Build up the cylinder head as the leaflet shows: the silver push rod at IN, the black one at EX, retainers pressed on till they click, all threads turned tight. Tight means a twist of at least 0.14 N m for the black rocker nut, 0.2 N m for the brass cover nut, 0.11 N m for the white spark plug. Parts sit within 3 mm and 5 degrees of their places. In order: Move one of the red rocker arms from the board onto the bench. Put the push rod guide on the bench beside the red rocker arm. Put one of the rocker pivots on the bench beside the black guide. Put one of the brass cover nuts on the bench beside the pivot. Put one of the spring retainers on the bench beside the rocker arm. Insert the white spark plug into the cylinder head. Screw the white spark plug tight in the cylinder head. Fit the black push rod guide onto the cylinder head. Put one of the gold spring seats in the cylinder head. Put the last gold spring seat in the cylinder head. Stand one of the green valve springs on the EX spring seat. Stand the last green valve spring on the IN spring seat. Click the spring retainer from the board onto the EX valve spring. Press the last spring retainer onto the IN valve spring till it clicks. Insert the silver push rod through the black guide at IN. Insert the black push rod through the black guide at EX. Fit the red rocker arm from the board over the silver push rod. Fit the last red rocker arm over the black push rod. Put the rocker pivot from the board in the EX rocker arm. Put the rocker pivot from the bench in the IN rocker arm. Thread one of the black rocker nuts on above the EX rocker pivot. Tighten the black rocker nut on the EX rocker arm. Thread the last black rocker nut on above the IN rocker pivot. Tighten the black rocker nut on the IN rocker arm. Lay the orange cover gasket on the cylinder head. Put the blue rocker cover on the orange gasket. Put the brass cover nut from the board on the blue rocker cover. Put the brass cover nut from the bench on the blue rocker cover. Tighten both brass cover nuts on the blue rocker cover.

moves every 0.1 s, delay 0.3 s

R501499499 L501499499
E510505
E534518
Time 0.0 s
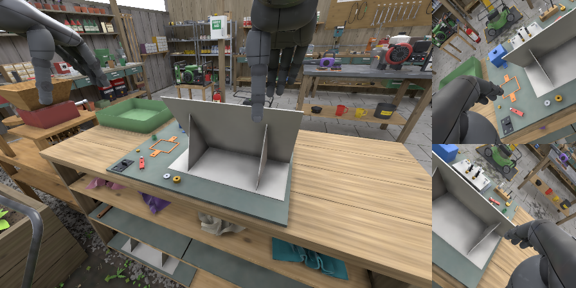C532 R516524318500600500529500596096t515488623i521606624m504606625r487607622l472604602e575498255 L432520335500600500470500404096t515512623i521394624m504394625r487393622l472396602e382513262 E517524

E567536
E599553
E619564
E623566
E609558
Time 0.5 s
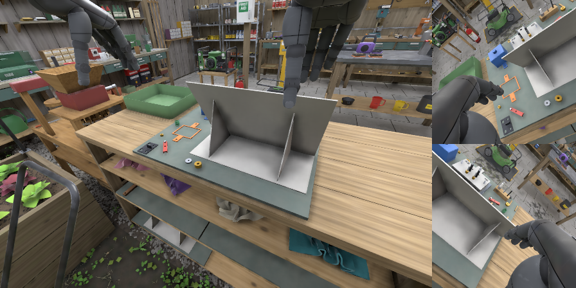C538 R536521313500600500550500586096t515488623i521606624m504606625r487607622l472604602e580496238 L459518348500600500450500414096t515512623i521394624m504394625r487393622l472396602e393510288 E531531

E579542
hold
hold
hold
hold
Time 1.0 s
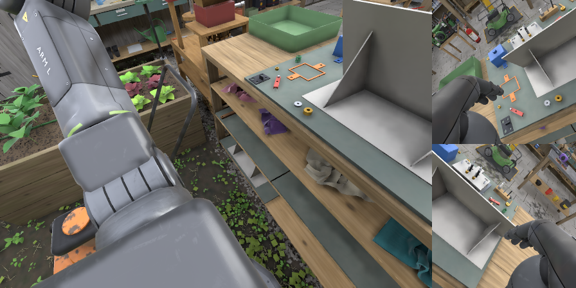C551 R574516286500600500586500551096t515488623i521606624m504606625r487607622l472604602e576491201 L523513355500600500414500449096t515512623i521394624m504394625r487393622l472396602e437506335 E560547

hold
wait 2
R499497498 L499496498
R498490498e502497503 L498489497e496489496
R497480497501500499500e503491505 L498480497501500499500e494478493
R498474497e501486505 L498473497e494471493
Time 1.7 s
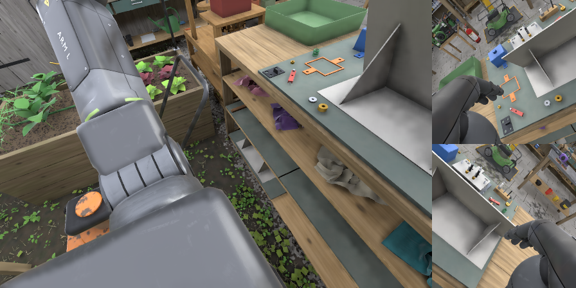C552 R576516284500600500588500548096t515488623i521606624m504606625r487607622l472604602e575490198 L528512354500600500412500452096t515512623i521394624m504394625r487393622l472396602e441505337 E562548

R499472497e499484505 L499471498e497469493
R501474499e498483505 L500474499e498471494
R502479500e498484504 L502480500e498475496
R502483500e499485503 L502482500e499476497
R502487500499500501500e501487502 L502486500500500501500e498479499
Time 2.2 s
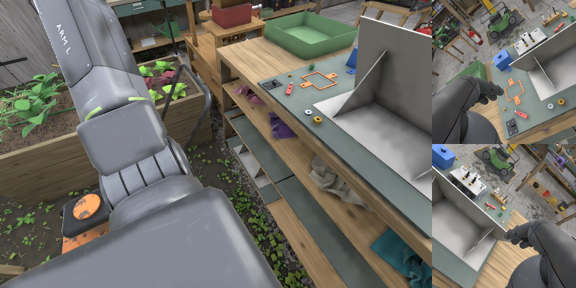C550 R581515286501600501588499548096t515488623i521606624m504606625r487607622l472604602e580495203 L533511357501600501412501453096t515512623i521394624m504394625r487393622l472396602e445502337 E562548

R502495500e503494503 L502494500e499488501
L502499500
R501501499
hold
hold
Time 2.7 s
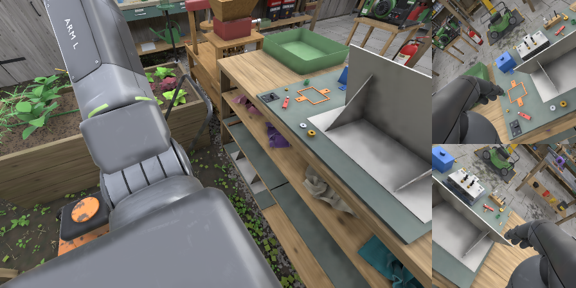C550 R585518288500600500588500547096t515488623i521606624m504606625r487607622l472604602e584499205 L538515359500600501412500453096t515512623i521394624m504394625r487393622l472396602e448502338 E562548

hold
R500499499501500500500
R499500500502500502500
R497501502503500504500
R496501504505500506500e501499498
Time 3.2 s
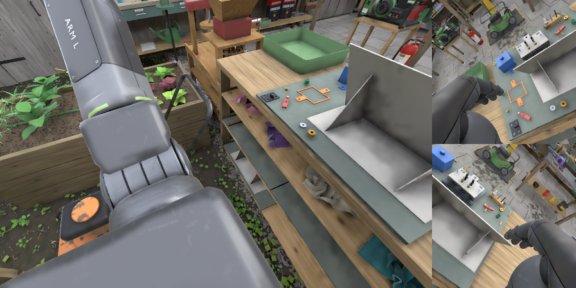C550 R585518288500600500588500547096t515488623i521606624m504606625r487607622l472604602e584499205 L538515359500600501412500453096t515512623i521394624m504394625r487393622l472396602e448502338 E562548

R494501506507500508500e501499496
R491501508509500510500e502500495
R489502509510501513500e503502495
R488500510511502515500e503501494
R486498512513502518500e504502493
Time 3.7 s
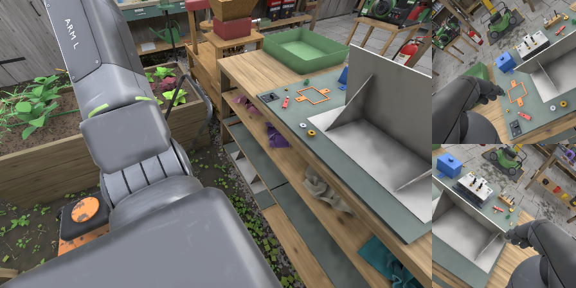C550 R582519291490599508588505548096t515488623i521606624m504606625r487607622l472604602e585499204 L538515359500600501412500453096t515512623i521394624m504394625r487393622l472396602e448502338 E562548

R483496513514503521500e505502491
R482493512515505524500e506503490
R482489512516506527500e506503489
R482484512516507531500e507505488
R484479511516508533500e507505488
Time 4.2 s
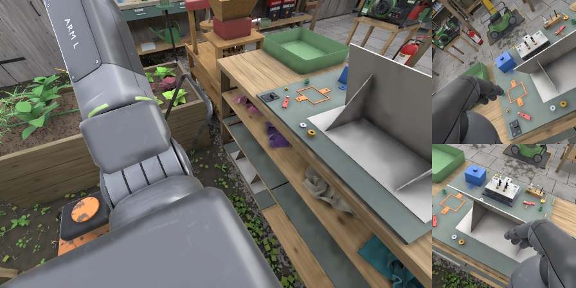C550 R572518300457584533585525547096t515488623i521606624m504606625r487607622l472604602e588501199 L538515359500600501412500453096t515512623i521394624m504394625r487393622l472396602e448502338 E562548

R486474509516508535500e507505487
R488471507516508537500e507505486
R490469504516508538500e507506485
R490470500515507537500e507506484
R489472496515505533500e507507484
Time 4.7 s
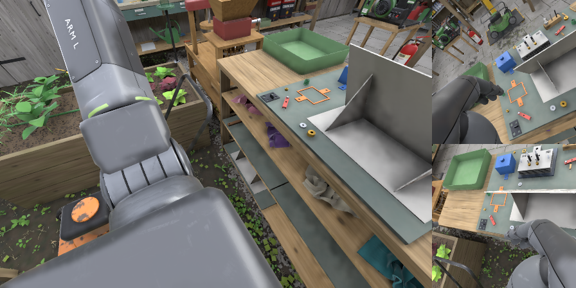C550 R563506306428539557568556548096t515488623i521606624m504606625r487607622l472604602e591502194 L538515359500600501412500453096t515512623i521394624m504394625r487393622l472396602e448502338 E562548

R488474492515503530500e507507483
R487478487515502528500e507508482
R488481482515502527500e506508482
R490483479514502527500
R494485476514502528500
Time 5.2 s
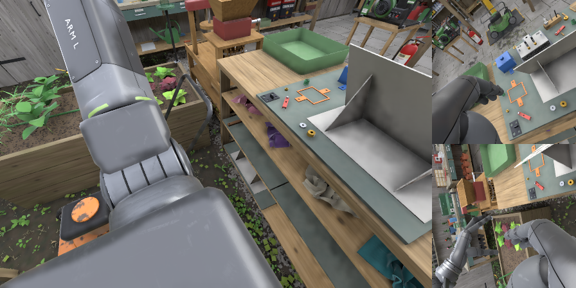C550 R557490306430475567531573560096t515488623i521606624m504606625r487607622l472604602e595506185 L538515359500600501412500453096t515512623i521394624m504394625r487393622l472396602e448503338 E562548

R499487472513502529500
R505490468512503532500
R511493466510505534500e504511478
R519500464507507536500e504514477
R526509465503509536500e503514476
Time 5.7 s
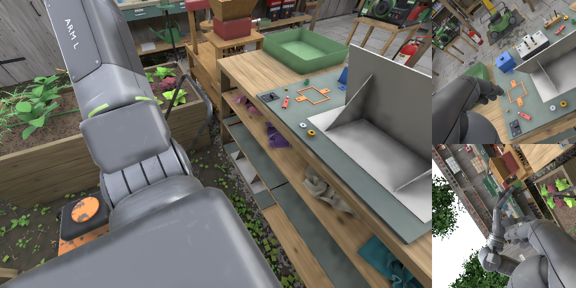C550 R556480292463426556494562578096t515488623i521606624m504606625r487607622l472604602e598511172 L538515359500600500412500453096t515512623i521394624m504394625r487393622l472396602e448503338 E562548

R532518466499512536500e501513475
R536524468497514534500e499511476
R543528470495516535500e498510477
R553527470496518538500
R563524467499521543500
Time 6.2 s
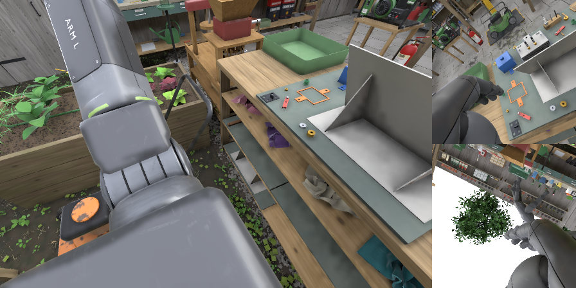C550 R570484276520418554475549583096t515488623i521606624m504606625r487607622l472604602e599517162 L538515359500600501412500453096t515512623i521394624m504394625r487393622l472396602e448503338 E562548

R570520461505523547500
R573518455510525551500
R567517451514525552500e492505480
R557518447518526551500e490502479
R543520447519525548500e490503480
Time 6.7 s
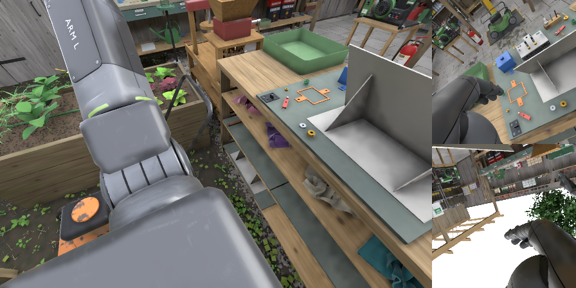C550 R608501255590469530477524594096t515488623i521606624m504606625r487607622l472604602e596523148 L538515359500600501412500453096t515512623i521394624m504394625r487393622l472396602e448503338 E562548

R530520449519524545500e492505483
R519520452518522542500e493507485
R511518456517521539500e493506486
R503516461516520536500e493505487
R497513465514518533500e492503488
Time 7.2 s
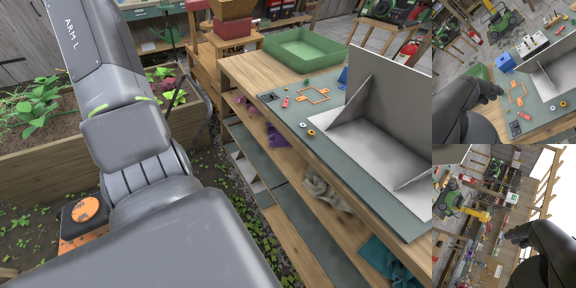C550 R628513229590543493513489599096t515488623i521606624m504606625r487607622l472604602e592524139 L538514359500600501412500453096t515512623i521394624m504394625r487393622l472396602e448503338 E562548

R493511470513516530500
R491508474511514527500
R490506477510512524500
R490504479508511521500
R490502482507509518500
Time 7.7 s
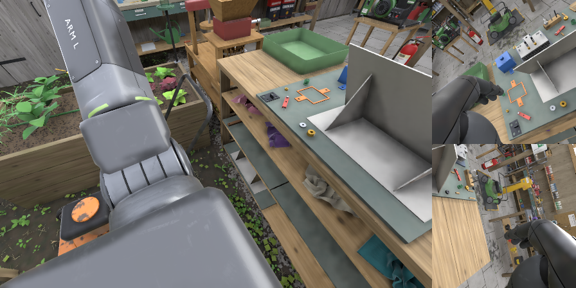C550 R625523210544589489553485584096t515488623i521606624m504606625r487607622l472604602e588527132 L537514359500600501412500453096t515512623i521394624m504394625r487393622l472396602e448503338 E562548

R490500486506507516500
R492500489505506513500
R494500491503505510500
R496499494502503507500
R497499496501502504500
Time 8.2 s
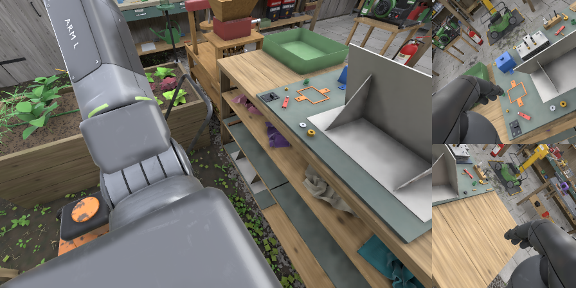C550 R618525200509600497570496572096t515488623i521606624m504606625r487607622l472604602e586530128 L537514359500600501412501453096t515512623i521394624m504394625r487393622l472396602e448503338 E562548

hold
hold
hold
B502499499
B510495497
B522488492
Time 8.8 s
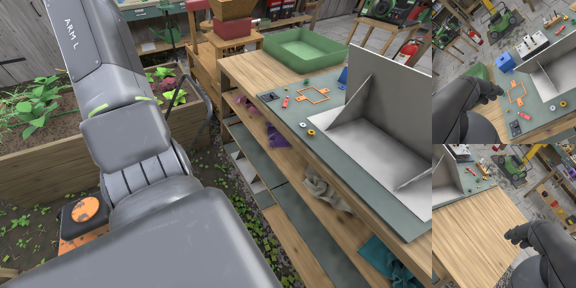C550 R616525198500600500573500568096t515488623i521606624m504606625r487607622l472604602e585531127 L537514359500600501412500453096t515512623i521394624m504394625r487393622l472396602e448503338 E562548

B535481488
B545476485
B551473483
B552472482
B549473482
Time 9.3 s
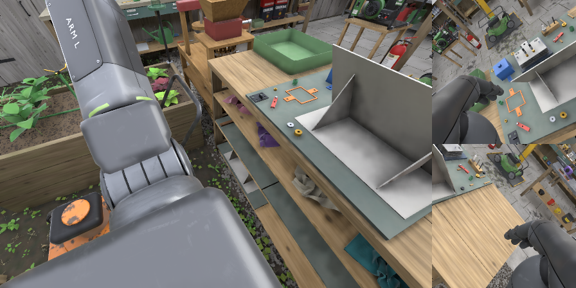C550 R618525198501600500573500568096t515488623i521606624m504606625r487607622l472604602e587531127 L539514359501600501412501453096t515512623i521394624m504394625r487393622l472396602e451502338 E562548

B543476485
B534481488
B522488492
B510495496
hold
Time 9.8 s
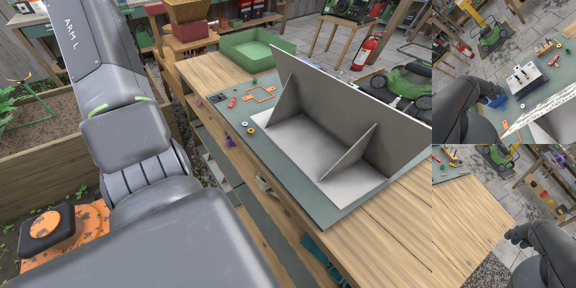C550 R616525198500600500573500569096t515488623i521606624m504606625r487607622l472604602e582531127 L537514359500600501412500453096t515512623i521394624m504394625r487393622l472396602e444502338 E562548

hold
hold
hold
hold
hold
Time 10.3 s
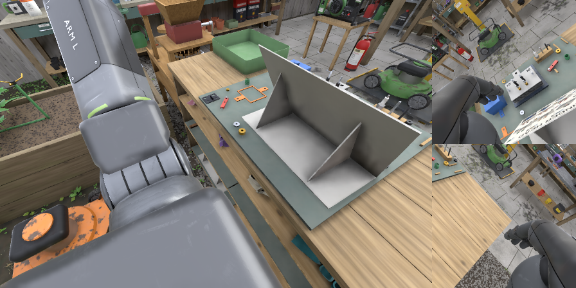C550 R616524198501600500573500569096t515488623i521606624m504606625r487607622l472604602e586531127 L537514359501600501412501453096t515512623i521394624m504394625r487393622l472396602e449503338 E562548

hold
hold
E499500
E484499
E456497
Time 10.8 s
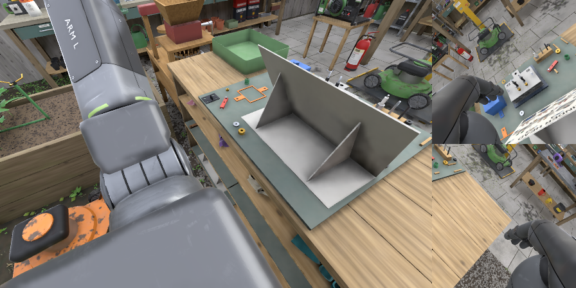C550 R616525198500600500573500569096t515488623i521606624m504606625r487607622l472604602e585531127 L537514359500600501412500453096t515512623i521394624m504394625r487393622l472396602e447502338 E562548

E422495
E395493
E381492
E386492
E408493
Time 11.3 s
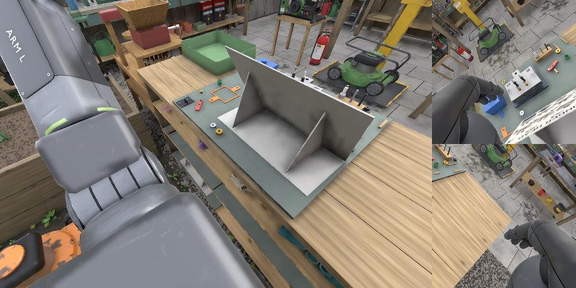C549 R620525230500600500552500585096t515488623i521606624m504606625r487607622l472604602e609531154 L501514365500600501428500431096t515512623i521394624m504394625r487393622l472396602e420503320 E546547

E443496
hold
hold
hold
hold
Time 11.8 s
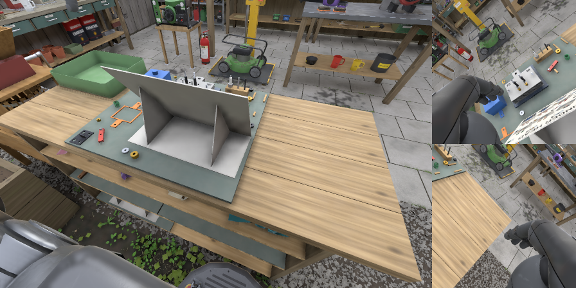C548 R608525282500600500510500600096t515488623i521606624m504606625r487607622l472604602e631531208 L442515352500600501465500406096t515512623i521394624m504394625r487393622l472396602e388503277 E521545

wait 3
Lr500502500
Li501500500m501500500r500520501l501508504
Li502500500r501551487l503537506
Li502500500m502500500r502562457l507561486
Lr502541448l506552460
Lr502514463l504526456
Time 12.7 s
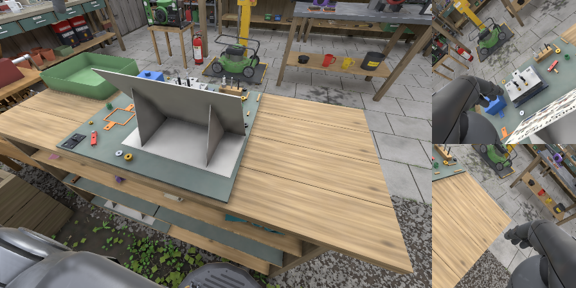C548 R607525284500600500509500600096t515488623i521606624m504606625r487607622l472604602e631531210 L441515351500600501466500406096t515512623i522395624m505394625r488419621l473410608e388503275 E520545

Lr501501487
hold
L500500501t500498501i500506501m500503500r500499496l500499495
L496503501500502500500t500492501i500511501m500508500
L490507502500504500500t500489501i501514501m500512500
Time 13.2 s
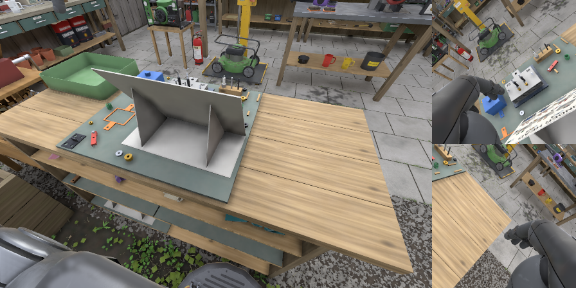C548 R607525284500600500509500600096t515488623i521606624m504606625r487607622l472604602e631531210 L441515351500600501466500406096t515512623i523394624m506394625r490460570l479462563e388503275 E520545

L479514505500508500500t500488501i501512500m500512500
L469521507500512500500t500488500i500511500m500512500
L462527509499515500500t500488500i500511500m500512500
L458530510499516500500t500488500i500512500m500512500
L457531510500516500500t500488500i500512500m500512500
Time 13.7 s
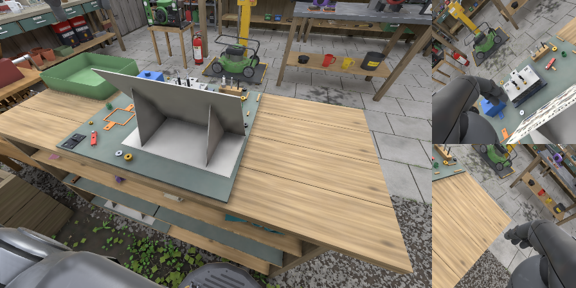C548 R607526284500600500509500600096t515488623i521606624m504606625r487607622l472604602e631531210 L433520353500600501456501410071t515497625i524413626m506409625r490459566l478461560e382511277 E520545

L457531509500517500500t500490500i500512500m500512500
L459529509500517501500t500491500i500506500m500511500
L459529509500517501500t500491500i500504500m500505500
L459530509500517500500t500497500m500504500
L458530509500517500500t500496500
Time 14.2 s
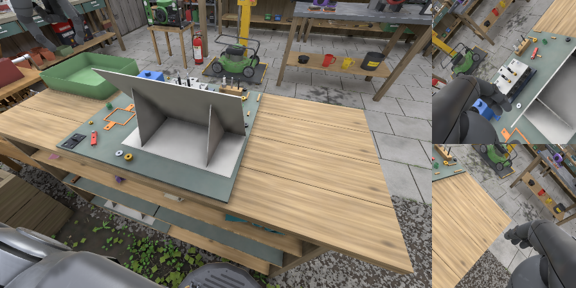C548 R607525284500600500509500600096t515488623i521606624m504606625r487607622l472604602e632531210 L410537358500600500431500428036t515480625i524431626m506429625r490459566l478461560e375530280 E520545

L459530509500517501500t500494499i499504499m500505499l501500499
L461530509500516501500t500498500i500500499m501500500l501500500
L468533508500513501500i500499500m500499500
L476536506500510501500
L486540503500506501500
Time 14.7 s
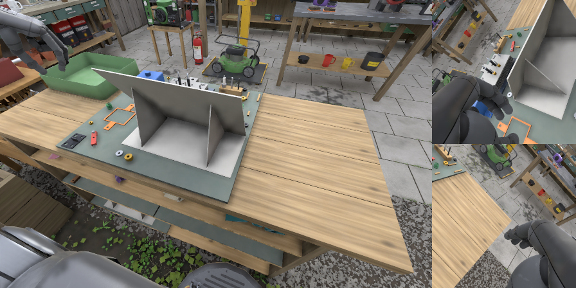C548 R607525284500600500509500600096t515488623i521606624m504606625r487607622l472604602e632531210 L388554362501600500412501452023t515472624i523434625m506434625r490460566l479461559e376534284 E520545

L494543501500503501500
L499544500
L501545500
L501545500501500500500
L501545500
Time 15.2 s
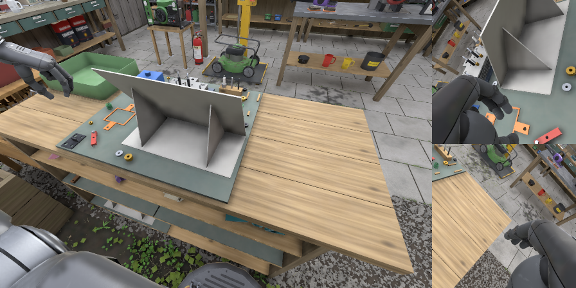C548 R607525284500600500509500600096t515488623i521606624m504606625r487607622l472604602e632531210 L381576364500600499408500461026t515474625i524432625m506432625r490459566l479461560e375541286 E520545

L501545500
L501542500
L501536500
L501528500
L501518500
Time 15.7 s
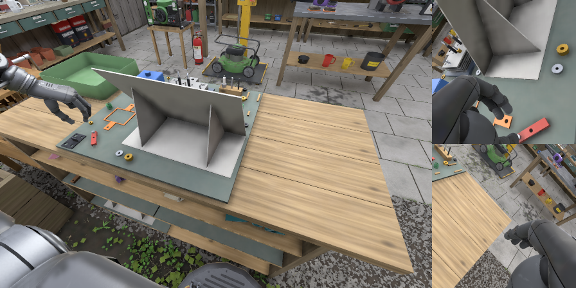C548 R607525284500600500509500600096t515488623i521606624m504606625r487607622l472604602e632531210 L381600364500600500408500461026t515474625i524432625m506432625r490459566l479461560e373550283 E520545

L501510500
hold
hold
hold
hold
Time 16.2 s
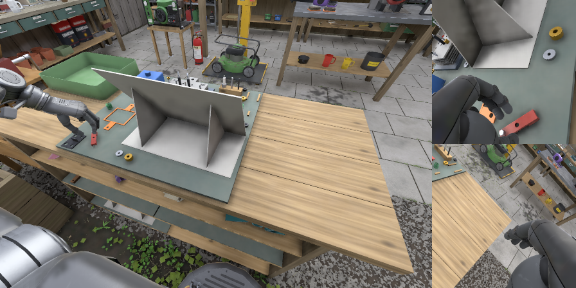C548 R607525284500600500509500600096t515488623i521606624m504606625r487607622l472604602e632531210 L381610364500600500408500461026t515474625i524432625m506432625r490459566l479461560e373550284 E520545

hold
L502498500
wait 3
L502503501
L504509501
L503513500
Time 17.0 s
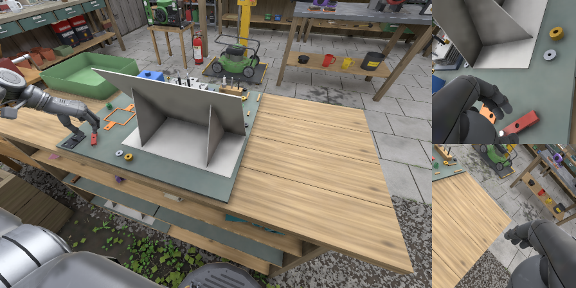C548 R607525284500600500509500600096t515488623i521606624m504606625r487607622l472604602e632531210 L381609364500600500408500461026t515474625i524432625m506432625r490459566l479461560e373550284 E520545

L502515500
L501512500
L501507501
L501502500
L501500500
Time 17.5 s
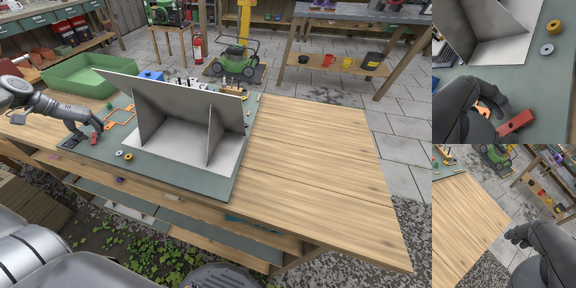C548 R607525284500600500509500600096t515488623i521606624m504606625r487607622l472604602e632531210 L382616364500600500408500461026t515474625i524432625m506432625r490459566l479461560e374549286 E520545

hold
Lt500497500i500503500m500503500
Lt500494500i500505500m500505500
Li500505500m500505500
Lt500495500i500505500m500505500
Lt500495500i500505500m500505500
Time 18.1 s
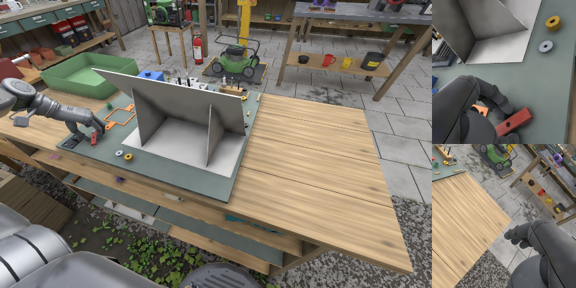C548 R607525284500600500509500600096t515488623i521606624m504606625r487607622l472604602e632531210 L382617364500600500408500461024t515473625i524434625m506434625r490459566l479461560e375549286 E520545

Lt500495500i500505500m500505500
Lt500498500i500502500m500501500
Lt500492497i499503498m500503498l500500499
Lt501485495i499506498m500506497r500500497l500500497
Lt502481493i499508497m500508496
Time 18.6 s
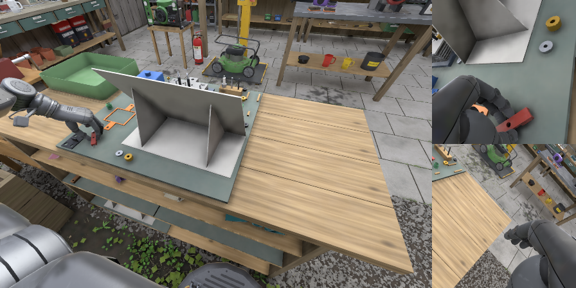C548 R607525284500600500509500600096t515488623i521606624m504606625r487607622l472604602e632531210 L382617364500600500408500461013t515468625i524440626m506440626r490459566l479461560e374549286 E520545

Lr500500497l501500497
L501498500i498509497m499509496r500500497l501499497
hold
Lr500500497l500500498
L501498500r500500497l500500498
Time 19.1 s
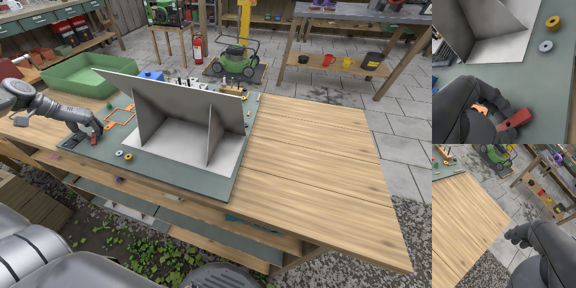C548 R607525284500600500509500600096t515488623i521606624m504606625r487607622l472604602e632531210 L382617364500600500408500461011t515466624i524440625m507440625r490460562l479461556e375549286 E520545

hold
hold
L501495500r499499498l500499499
L501490499
L504480497
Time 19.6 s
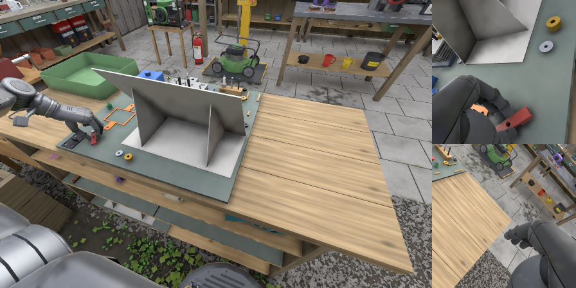C548 R607525284500600500509500600096t515488623i521606624m504606625r487607622l472604602e632531210 L382616364500600500408500461011t515466624i523440625m506440625r491460558l479460553e374549286 E520545

L509470494r500499499l500499499
L519462488499501499500
L528459482e496537483
L534457478500500501500r500498499e498532485
L537457475500499501500e499522488
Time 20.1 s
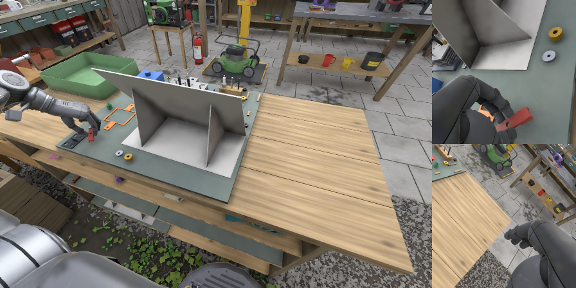C548 R607525284500600500509500600096t515488623i521606624m504606625r487607622l472604602e632531210 L384607363500600500408500461011t515466624i523440625m506440625r490459557l478459551e372558280 E520545

L540457472e499512492
L541457473
L541458473
L540458474
L541458474
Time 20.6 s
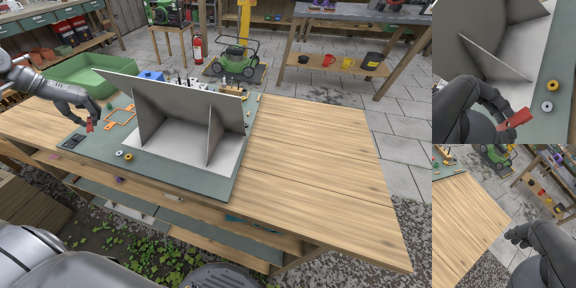C548 R607525284500600500509500600096t515488623i521606624m504606625r487607622l472604602e632531210 L403585350500600501408500461011t515466624i523440625m506440625r490457556l478458551e371568275 E520545

L542458475
L542458482
L543458490
L543459500
L543460507
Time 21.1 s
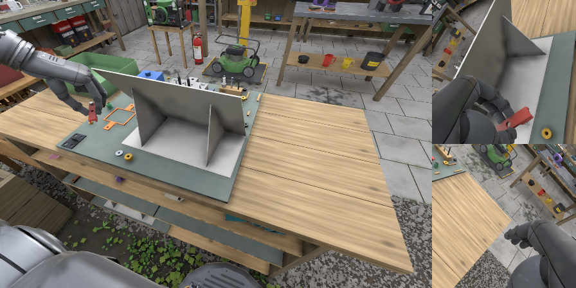C548 R607525284500600500509500600096t515488623i521606624m504606625r487607622l472604602e631531210 L424563336500600500408500461011t515466624i523440625m506440625r490457556l478458551e371559279 E520545

L541463510
L536468510t501483495i499510497
L524478508e513473510
L514487505e508487507
hold
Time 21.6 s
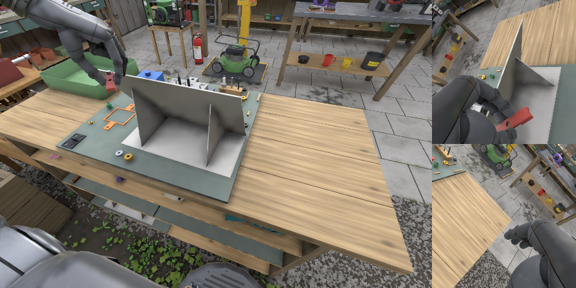C548 R607525284500600500509500600096t515488623i521606624m504606625r487607622l472604602e631531210 L444544337500600500408500461011t515466624i523440625m506440625r490457556l478458551e375536284 E520545

L500498501
L499499500
hold
hold
hold
